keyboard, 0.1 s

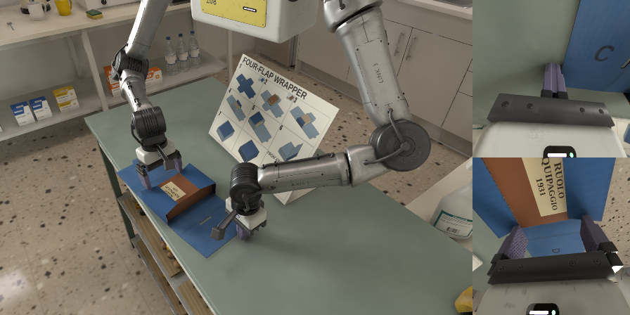R -217 664 723, 6 99 -8, -74 -1 -67, 94. L 19 707 552, 0 100 0, -64 0 77, 0. Base. Camera 719, 0 64 77, 100 1 0

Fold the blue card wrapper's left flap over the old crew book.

L> a2 w2
